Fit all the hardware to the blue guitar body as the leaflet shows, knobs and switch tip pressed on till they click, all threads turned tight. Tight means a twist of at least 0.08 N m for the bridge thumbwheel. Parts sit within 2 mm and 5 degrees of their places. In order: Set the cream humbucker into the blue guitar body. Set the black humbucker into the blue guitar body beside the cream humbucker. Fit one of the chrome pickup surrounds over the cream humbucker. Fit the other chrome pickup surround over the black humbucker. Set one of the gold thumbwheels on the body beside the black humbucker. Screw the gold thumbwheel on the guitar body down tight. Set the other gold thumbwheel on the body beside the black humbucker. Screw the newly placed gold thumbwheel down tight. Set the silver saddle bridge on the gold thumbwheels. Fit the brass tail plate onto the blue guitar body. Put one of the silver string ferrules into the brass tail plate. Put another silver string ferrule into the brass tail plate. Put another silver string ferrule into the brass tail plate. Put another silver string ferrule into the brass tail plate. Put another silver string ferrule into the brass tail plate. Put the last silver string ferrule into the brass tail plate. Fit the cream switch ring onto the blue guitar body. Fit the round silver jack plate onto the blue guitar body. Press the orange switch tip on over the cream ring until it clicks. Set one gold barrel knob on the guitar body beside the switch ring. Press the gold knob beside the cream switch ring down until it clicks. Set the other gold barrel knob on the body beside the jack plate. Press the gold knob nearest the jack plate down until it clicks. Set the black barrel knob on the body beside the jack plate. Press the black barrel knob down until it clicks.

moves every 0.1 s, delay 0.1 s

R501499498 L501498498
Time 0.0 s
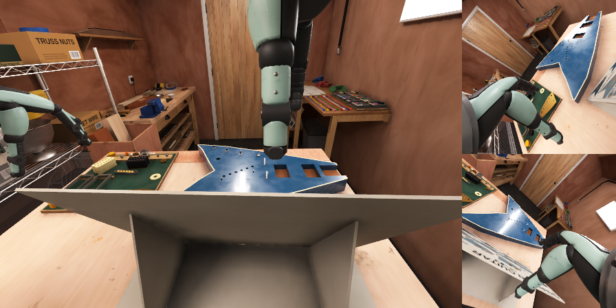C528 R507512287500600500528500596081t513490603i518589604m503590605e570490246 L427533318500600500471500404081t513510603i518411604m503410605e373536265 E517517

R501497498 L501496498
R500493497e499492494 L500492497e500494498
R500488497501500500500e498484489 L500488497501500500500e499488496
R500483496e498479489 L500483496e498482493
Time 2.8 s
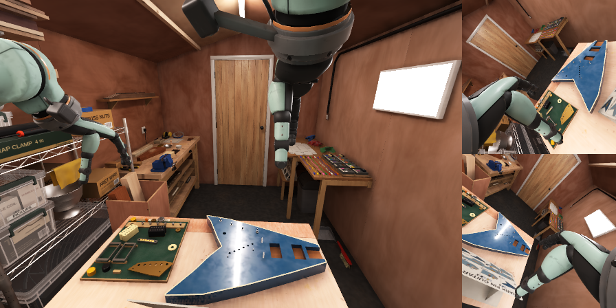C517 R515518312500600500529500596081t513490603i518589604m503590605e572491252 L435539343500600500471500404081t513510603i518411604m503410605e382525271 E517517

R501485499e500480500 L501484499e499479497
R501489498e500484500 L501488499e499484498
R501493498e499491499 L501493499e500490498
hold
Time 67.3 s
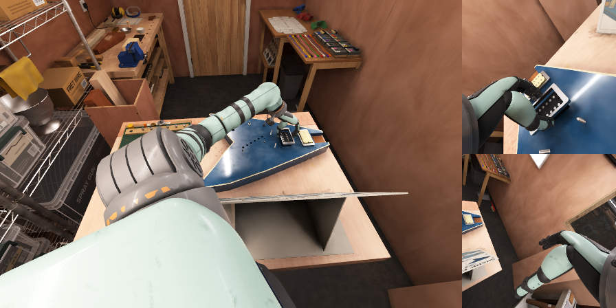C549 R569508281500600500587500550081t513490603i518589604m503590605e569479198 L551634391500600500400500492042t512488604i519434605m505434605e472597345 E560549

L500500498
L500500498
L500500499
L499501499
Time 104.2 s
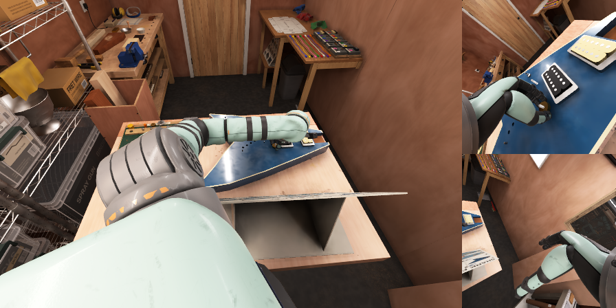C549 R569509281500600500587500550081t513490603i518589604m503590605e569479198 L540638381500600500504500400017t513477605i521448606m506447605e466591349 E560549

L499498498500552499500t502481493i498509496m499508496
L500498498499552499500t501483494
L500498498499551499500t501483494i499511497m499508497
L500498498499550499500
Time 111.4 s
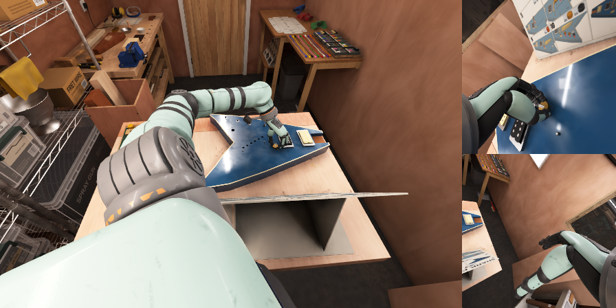C549 R569509281500600500587500550081t513490603i518589604m503590605e570479198 L540638381501600499428501570013t514474604i521448605m505448605e470578355 E560549

L501498497501550501500
L500497498501550501500
L500497497501550501500
L500497497501549500500
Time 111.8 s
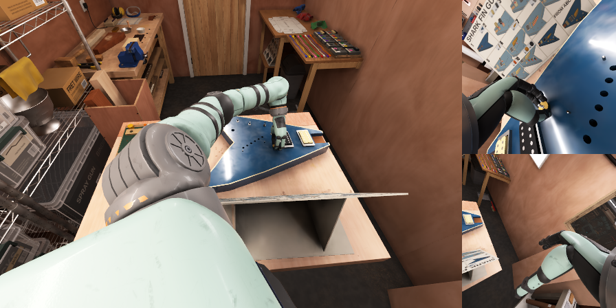C549 R569509281500600500587500550081t513490603i518589604m503590605e569479197 L540638381501600499495501600013t514474604i521448605m505449605e494577353 E560549

L500497498501534501500
L500497498501514501500
hold
hold
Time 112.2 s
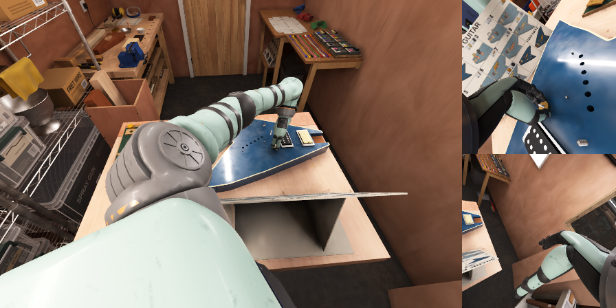C549 R569509281500600500587500550081t513490603i518589604m503590605e569479198 L540638381501600499525501597013t515474604i521448605m505448605e502576351 E560549

L500495497501499501500t498485495i498509497m500506497
L500494497500494501500t499494498i499504499m500503499
L500494497500476501500t500501500i500499500m500500499
L499495497501456501500i500499500m500499500
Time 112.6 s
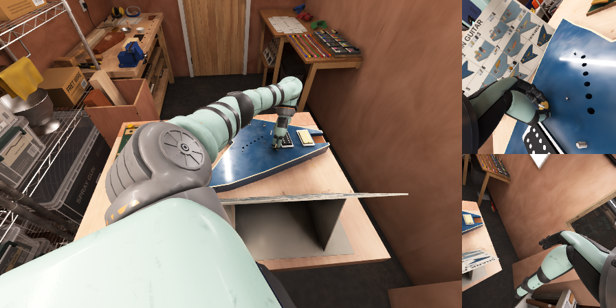C549 R569509281500600500587500550081t513490603i518589604m503590605e569479197 L540638380500600499508501600016t515475604i521447606m505448605e497577352 E560549

L499496497500447500500t500501500i500499500m500498500
L498497498500446500500t501501500i500498500m500497501
L497498499500445500500t501501500i500497500m500497500e440499503
L498499499500445500500
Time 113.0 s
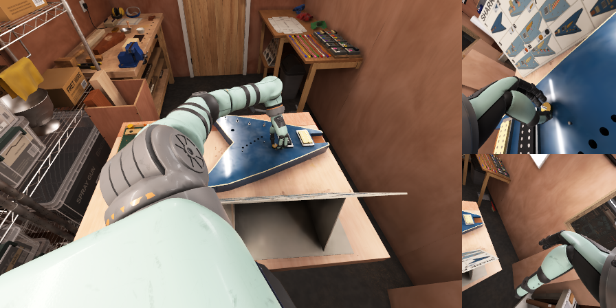C549 R569509281500600500587500550081t513490603i518589604m503590605e569479198 L540637381499600500433500574020t515477604i521445606m505445606e472578356 E560549

L499499499500445500500i500498500m500498500
L500499499500445500500t499500500i499499500
L499499499501450500500m500499500
L499499498501454499500t498500500
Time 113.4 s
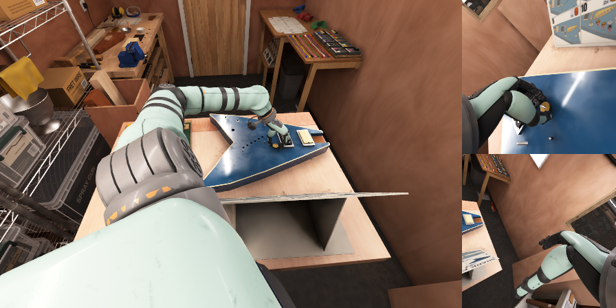C549 R569509281500600500587500550081t513490603i518589604m503590605e570479198 L540637381498600500400498503022t514478605i520443606m505443606e455570356 E560549

L500499497500457499500
L500498496499459499500e493508496
L500498498500458499500e497524493
L499498500501452500500
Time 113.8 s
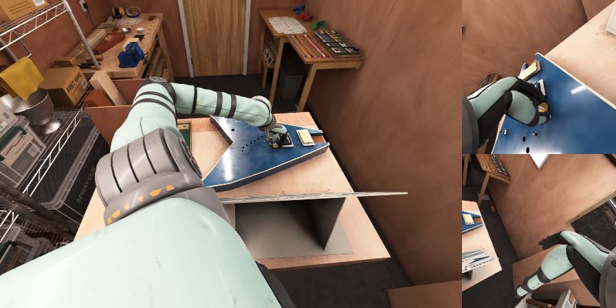C549 R569509281500600500587500550081t513490603i518589604m503590605e569479198 L540637380500600498418499443023t513478605i520443606m505443605e452572354 E560549

L500498501501447500500
L500498500501445500500
L500497499501444501500
L501497499501444502500
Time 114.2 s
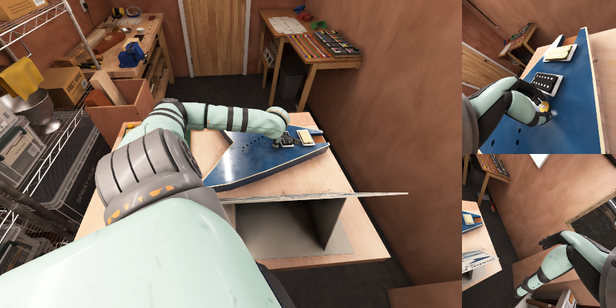C549 R569509281500600500587500550081t513490603i518589604m503590605e570479198 L540637381501600498485499401023t513478605i520443606m505443605e462585352 E560549

L501498499501447502500
L500500498501460502500
L499501498501474502500e525510494
L499501498500487501500
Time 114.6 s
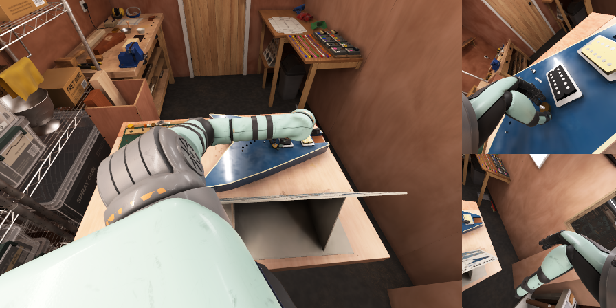C549 R569509281500600500587500550081t513490603i518589604m503590605e569479198 L540637381500600500545500411023t513478605i520443606m505443605e476594348 E560549

hold
hold
hold
L500498498500501500500t500497500i500503500m500503500
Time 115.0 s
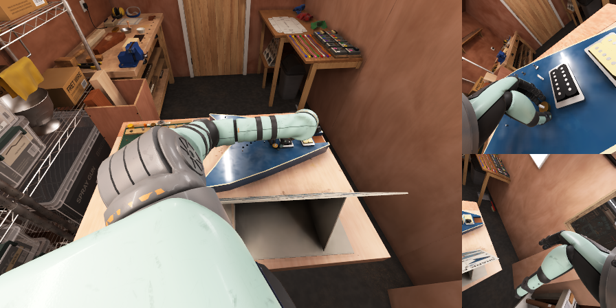C549 R569508281500600500587500550081t513490603i518589604m503590605e569479198 L540638381500600499548499412023t513478605i520443606m505443605e478594348 E560549

L500498498500503500500t500495500i500506500m500505500
L499498498500504500500t500495500i500506500m500505500
L499499498500507500500t500495500i500507500m500501500
L499499498500523500500t500496499i499503499m500503499
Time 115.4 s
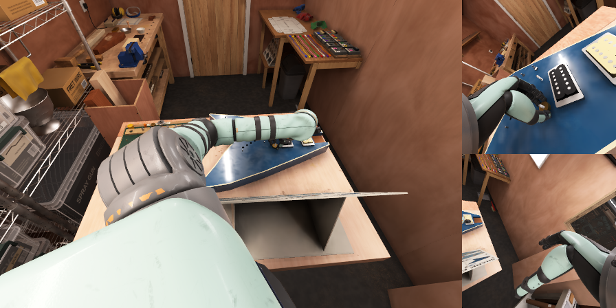C549 R569509281500600500587500550081t513490603i518589604m503590605e569479198 L540638381500600499542499409016t513475605i520447606m505446606e476593348 E560549

L499499498500541500500t501489496i499506497m500506497
L499498499500549499500t501483493i498509496m499510496
L499498499500551499500t501482493i498510496
L499498499500551499500
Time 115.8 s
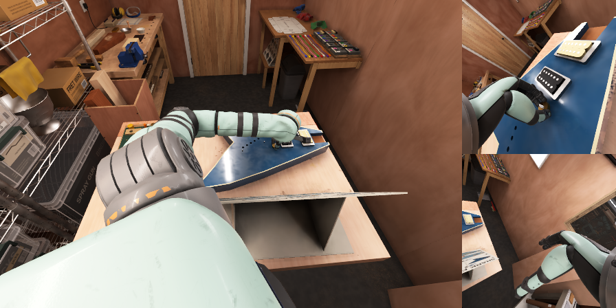C549 R569508281500600500587500550081t513490603i518589604m503590605e569479198 L540638381500600499476499403013t514473604i520448605m505447605e460584352 E560549

L499498499500551499500
L499498498499552500500
L499498498499551500500t500483494
L499498499499547499500
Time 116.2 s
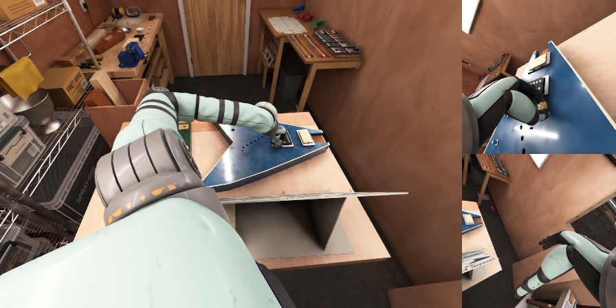C549 R569509281500600500587500550081t513490603i518589604m503590605e569479198 L540638380498600499415498448013t514473604i520448605m504447605e452571354 E560549

L499497499500544499500
L500497500500544499500
L500498500500548499500
L500498499499551499500t498483494
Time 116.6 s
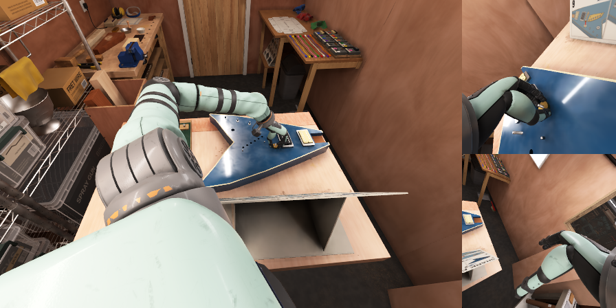C549 R569508281500600500587500550081t513490603i518589604m503590605e569479198 L540638381499600501401499514013t515473604i520448605m504448605e456572356 E560549

L501498499499551499500
L501497498499551499500
L501497498500552500500
L501497498500552500500
